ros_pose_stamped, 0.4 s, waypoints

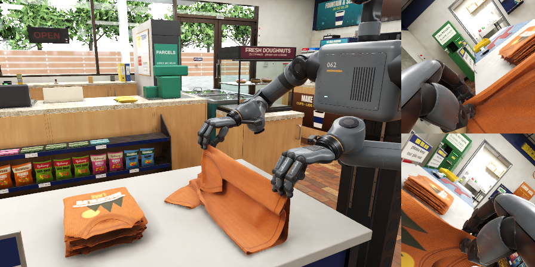R 526 -244 933, 49 -3 -87, 87 -5 49, 0, tips 18 44 121, 25 60 125, 6 60 125, -13 54 121. L 554 136 931, 49 -3 -87, -87 6 -49, 0, tips 17 -46 120, 25 -61 125, 6 -59 125, -13 -54 121. Base. Camera 1032 564 1221, -49 -84 -24, -86 51 0
right_pose: {position: {x: 0.5261, y: -0.2439, z: 0.9327}, orientation: {x: 0.704, y: 0.663, z: 0.175, w: 0.185}}
right_gripper: {position: 0.0000}
right_thumb: {thumb_x: 0.0184, thumb_y: 0.0441, thumb_z: 0.1207}
right_index: {index_x: 0.0247, index_y: 0.0603, index_z: 0.1247}
right_middle: {middle_x: 0.0056, middle_y: 0.0601, middle_z: 0.1248}
right_ring: {ring_x: -0.0132, ring_y: 0.0537, ring_z: 0.1211}
left_pose: {position: {x: 0.5537, y: 0.1363, z: 0.9307}, orientation: {x: -0.660, y: 0.708, z: -0.184, w: 0.171}}
left_gripper: {position: 0.0000}
left_thumb: {thumb_x: 0.0174, thumb_y: -0.0462, thumb_z: 0.1203}
left_index: {index_x: 0.0248, index_y: -0.0610, index_z: 0.1247}
left_middle: {middle_x: 0.0056, middle_y: -0.0594, middle_z: 0.1245}
left_ring: {ring_x: -0.0132, ring_y: -0.0542, ring_z: 0.1209}
base: {forward: 0.0000, left: 0.0000, turn_left: 0.000}

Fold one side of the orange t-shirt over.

right_pose: {position: {x: 0.4944, y: -0.2431, z: 0.8983}, orientation: {x: 0.700, y: 0.655, z: 0.195, w: 0.207}}
right_thumb: {thumb_x: 0.0213, thumb_y: 0.0692, thumb_z: 0.1078}
right_index: {index_x: 0.0226, index_y: 0.0388, index_z: 0.1160}
right_middle: {middle_x: 0.0056, middle_y: 0.0491, middle_z: 0.1198}
right_ring: {ring_x: -0.0132, ring_y: 0.0535, ring_z: 0.1211}
left_pose: {position: {x: 0.5208, y: 0.1386, z: 0.8963}, orientation: {x: -0.655, y: 0.701, z: -0.207, w: 0.190}}
left_thumb: {thumb_x: 0.0216, thumb_y: -0.0697, thumb_z: 0.1075}
left_index: {index_x: 0.0228, index_y: -0.0410, index_z: 0.1164}
left_middle: {middle_x: 0.0056, middle_y: -0.0495, middle_z: 0.1201}
left_ring: {ring_x: -0.0134, ring_y: -0.0549, ring_z: 0.1210}
